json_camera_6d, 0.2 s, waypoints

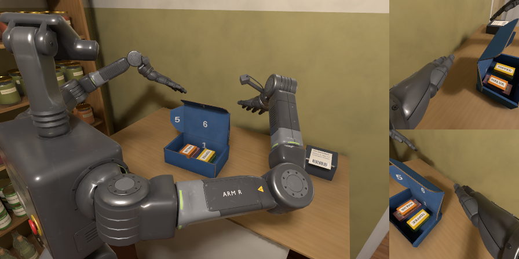R 183 -25 831, -37 78 51, 20 -47 86, 29, tips 55 104 74, 26 143 97, 4 154 102, -18 145 97, -40 123 85. L -132 -142 1033, 15 97 18, -88 21 -42, 30, tips 56 -104 75, 27 -143 97, 4 -153 102, -18 -145 97, -40 -123 85. Base. Camera 1469, 1 -87 -49
{"right": {"position": [0.183, -0.025, 0.831], "rotation": [-0.907, -0.421, -0.022, 0.197, -0.469, 0.861], "gripper": 0.029, "thumb": [0.055, 0.104, 0.074], "index": [0.026, 0.143, 0.097], "middle": [0.004, 0.154, 0.102], "ring": [-0.018, 0.145, 0.097], "little": [-0.040, 0.123, 0.085]}, "left": {"position": [-0.132, -0.142, 1.033], "rotation": [0.442, 0.098, -0.892, -0.885, 0.211, -0.415], "gripper": 0.030, "thumb": [0.056, -0.104, 0.075], "index": [0.027, -0.143, 0.097], "middle": [0.004, -0.153, 0.102], "ring": [-0.018, -0.145, 0.097], "little": [-0.040, -0.123, 0.085]}, "base": [0.000, 0.000, 0.000]}

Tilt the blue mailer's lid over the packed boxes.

{"right": {"position": [0.207, -0.031, 0.839], "rotation": [-0.988, -0.123, -0.095, -0.016, -0.530, 0.848], "gripper": 0.029, "thumb": [0.056, 0.104, 0.074], "index": [0.027, 0.142, 0.098], "middle": [0.004, 0.153, 0.102], "ring": [-0.017, 0.145, 0.097], "little": [-0.040, 0.123, 0.085]}, "left": {"position": [-0.130, -0.155, 1.054], "rotation": [0.269, 0.346, -0.899, -0.961, 0.163, -0.224], "gripper": 0.030, "thumb": [0.055, -0.104, 0.075], "index": [0.026, -0.143, 0.097], "middle": [0.004, -0.153, 0.101], "ring": [-0.018, -0.145, 0.097], "little": [-0.040, -0.122, 0.085]}, "base": [0.000, 0.000, 0.000]}
